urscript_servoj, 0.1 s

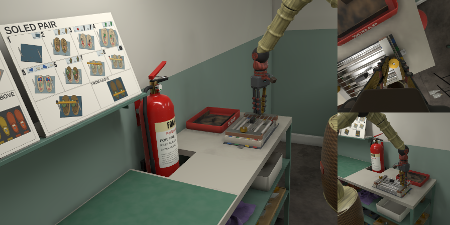R joints 43 14 36 92 0 37 -1, 430 -376 86, 1 -1 -100, -67 -74 0, 31. Torso joints 207. Base. Camera 462 1263 645, 25 -91 -32, -97 -23 -9
servoj([0.7570, 0.2524, 0.6222, 1.6045, -0.0040, 0.6457, -0.0211])
rq_move(195)
set_torso([0.207])
set_base([0.000, 0.000, 0.0000])

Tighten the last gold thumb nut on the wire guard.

servoj([0.7600, 0.2552, 0.6220, 1.6022, 0.0056, 0.6481, 0.5141])
rq_move(210)
set_base([0.000, 0.000, -0.0004])
